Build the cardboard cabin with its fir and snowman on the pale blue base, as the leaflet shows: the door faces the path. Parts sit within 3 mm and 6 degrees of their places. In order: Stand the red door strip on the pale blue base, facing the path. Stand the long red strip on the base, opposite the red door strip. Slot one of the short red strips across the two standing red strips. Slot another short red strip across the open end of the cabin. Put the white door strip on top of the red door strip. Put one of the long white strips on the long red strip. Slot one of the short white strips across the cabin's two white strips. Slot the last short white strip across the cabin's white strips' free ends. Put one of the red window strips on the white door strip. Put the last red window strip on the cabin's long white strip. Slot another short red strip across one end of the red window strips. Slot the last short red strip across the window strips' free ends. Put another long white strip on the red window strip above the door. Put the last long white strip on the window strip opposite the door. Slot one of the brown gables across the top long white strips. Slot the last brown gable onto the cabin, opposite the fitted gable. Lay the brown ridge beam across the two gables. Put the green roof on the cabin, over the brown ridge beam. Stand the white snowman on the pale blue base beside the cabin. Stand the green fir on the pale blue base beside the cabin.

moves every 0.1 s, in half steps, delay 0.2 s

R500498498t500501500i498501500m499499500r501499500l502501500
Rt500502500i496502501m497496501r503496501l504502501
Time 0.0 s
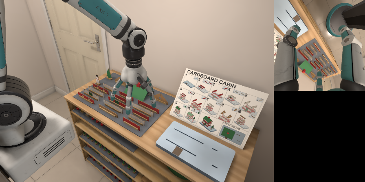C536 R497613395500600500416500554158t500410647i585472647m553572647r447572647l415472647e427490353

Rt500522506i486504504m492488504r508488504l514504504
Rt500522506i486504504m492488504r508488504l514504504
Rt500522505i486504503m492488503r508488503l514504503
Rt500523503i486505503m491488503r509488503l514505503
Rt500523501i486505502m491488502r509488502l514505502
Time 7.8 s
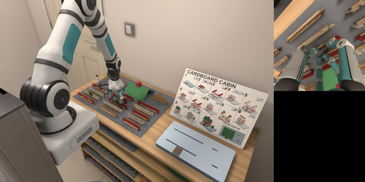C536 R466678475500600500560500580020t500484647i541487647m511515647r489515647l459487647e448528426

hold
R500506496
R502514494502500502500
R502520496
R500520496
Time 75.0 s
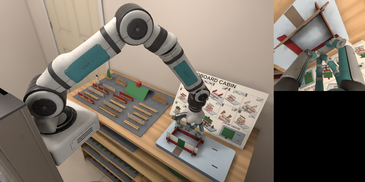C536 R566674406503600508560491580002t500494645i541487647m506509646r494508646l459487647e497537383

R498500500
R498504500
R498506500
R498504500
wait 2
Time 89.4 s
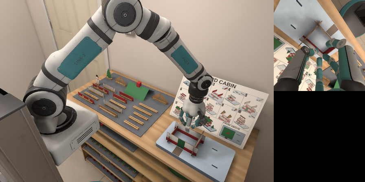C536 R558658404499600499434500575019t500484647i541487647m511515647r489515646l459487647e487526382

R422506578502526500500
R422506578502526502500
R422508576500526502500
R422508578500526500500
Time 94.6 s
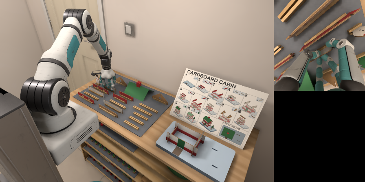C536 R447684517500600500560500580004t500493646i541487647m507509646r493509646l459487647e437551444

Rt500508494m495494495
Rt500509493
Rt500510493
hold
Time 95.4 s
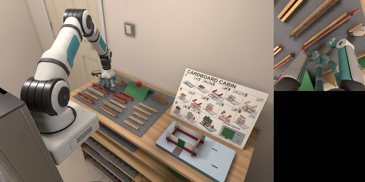C536 R447684517500600500560500580002t500493645i541487647m507508645r494508645l459487647e437550443

R502454494500498500500
R517444483500492500500
R532440464500484500500
R551450443500476500500
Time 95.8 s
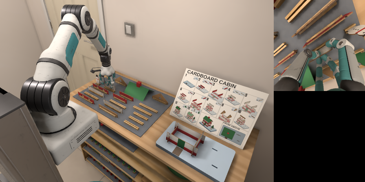C536 R447675516500600500559500581002t500494645i541487647m507508645r494508645l459487647e438543439

R564464427500472500500
R570476422500470500500
R571484420498470500500
R571488420498470500500
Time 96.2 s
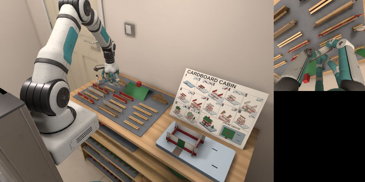C536 R459666504500600501543500590002t500494645i541487647m507508645r494508645l459487647e443531430

R571488420500470500500
R573486420500470498500
R573486420498468498500
R570488422498468500500
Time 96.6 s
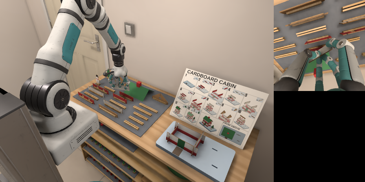C536 R475663486499600500521500598002t500494645i541487647m507508645r494508645l459487647e451524421

R571488420498470500500
R571488420500470498500
R571488420500470498500
R571486420498470500500
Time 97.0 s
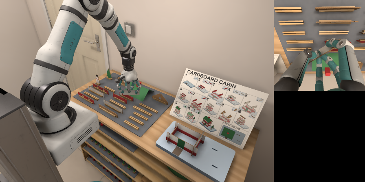C536 R491661469500600500497500600002t500494645i541487647m507508645r494508645l459487647e457520412

R571488420498470500500
R570488422500470500500
R571488420500468498500
R573486420498468498500
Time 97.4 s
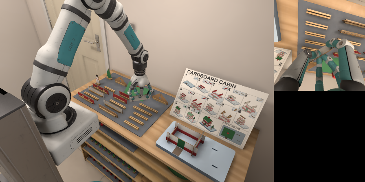C536 R506659452500600500474500597002t500494645i541487647m507508645r494508645l459487647e464517402

R570486422498470500500
R570488422500470500500
R571488420500470498500
R571488420498470498500
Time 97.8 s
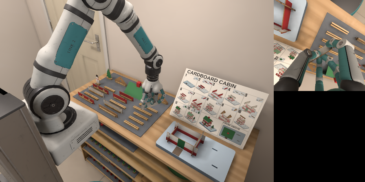C536 R522656435499600500452500588002t500494645i541487647m507508645r494508645l459487647e470516394

R568492422498470498500
R568506424500468500500
R564520427500470500500
R547534447498476498500
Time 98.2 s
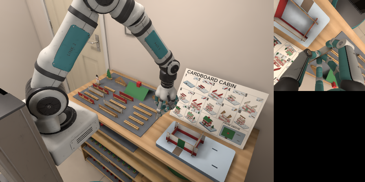C536 R538654418500600500433500574002t500494645i541487647m507508645r494508645l459487647e477518386

R526542469498480498500
R509536486
R502522494500496498500
R498510498
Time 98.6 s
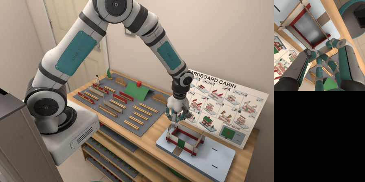C536 R547663408500600500421500561002t500494645i541487647m507508645r494508645l459487647e484524385

hold
hold
hold
R498498498
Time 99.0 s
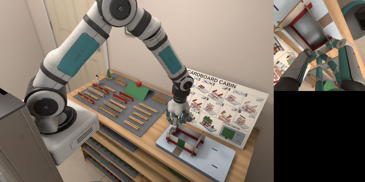C536 R547665408500600500421500561002t500494645i541487647m507508645r494508645l459487647e485524385

hold
R496498498
R496498500
hold
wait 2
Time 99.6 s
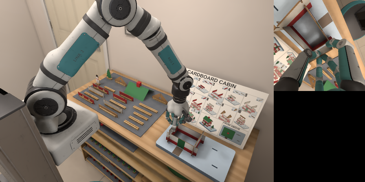C536 R547665408500600500421500561002t500494645i541487647m507508645r494508645l459487647e485524385

R498500498504502504500
R498504498506504506500
R500510498
R498516500502500502500
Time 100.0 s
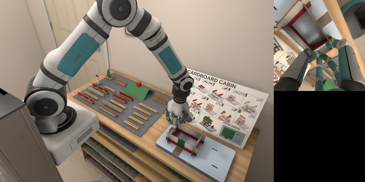C536 R547665408498600502422497562002t500494645i541487647m507508645r494508645l459487647e486525384

R498516500502500500500
R498514498
hold
hold
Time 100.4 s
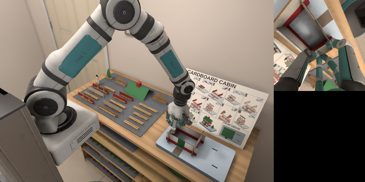C536 R547669408497600503422496562002t500494645i541487647m507508645r494508645l459487647e488527385

hold
R498504500
R498508500
hold
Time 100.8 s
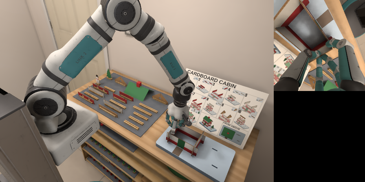C536 R547670408497600503422496562002t500494645i541487647m507508645r494508645l459487647e488528385

hold
R498498498
hold
Rt500495500m503505500r497505500
Rt500492499
